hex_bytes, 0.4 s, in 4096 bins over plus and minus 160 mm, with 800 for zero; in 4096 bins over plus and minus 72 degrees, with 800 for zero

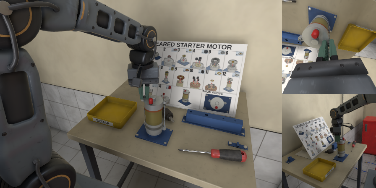R -6 303 506, 0 100 0, -100 0 -1, 7. Base. Camera 471, -3 51 86, 100 6 0

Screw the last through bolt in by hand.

800800800801801DB9FFF800800800
